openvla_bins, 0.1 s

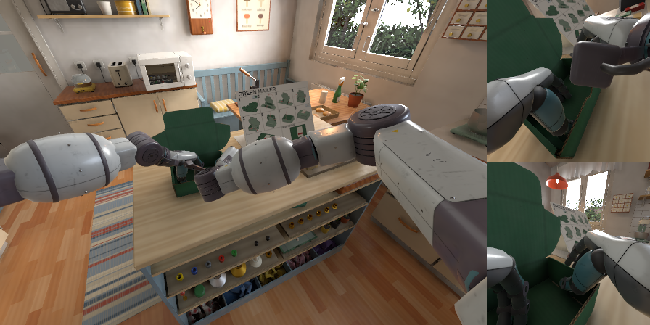R -68 1 809, -13 17 98, 63 -75 22, 32, tips 23 31 154, 30 83 155, 5 83 154. L -200 69 770, 15 79 59, -37 60 -71, 60, tips 22 -18 153, 30 -98 155, 6 -99 155. Base. Head -19 38. Camera 550, 0 -79 -61

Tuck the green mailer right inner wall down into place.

127 126 128 130 127 118 42 128 127 128 128 129 128 128 129 128 128 128 128 128 128 128 133 128 128 128 128 128 128 128 128 128 128 128 128 128 128
